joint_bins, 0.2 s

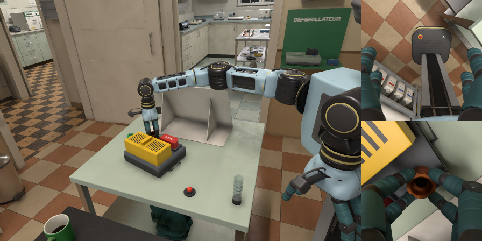R joints 91 70 -102 50 97 -82 76, 467 -617 83, 0 -1 -100, -11 -99 1, 15, tips 19 -16 130, 19 16 131, -19 17 131, -19 -18 130. L joints 112 44 -86 126 -66 95 -6, 332 107 248, 0 0 -100, 0 -100 0, 112, tips 19 66 131, 19 -66 131, -19 -66 131, -19 66 131. Torso joints 708. Base. Camera 680 292 632, -32 -82 -47, -92 39 -5

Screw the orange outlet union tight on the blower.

126 128 131 128 127 127 211 2 128 128 128 128 128 128 128 128 128 128 128 128 128 128 128 128 128 128 128 255 128 128 128 128 128 128 128 128 128 128 128 128 128 128 128 128
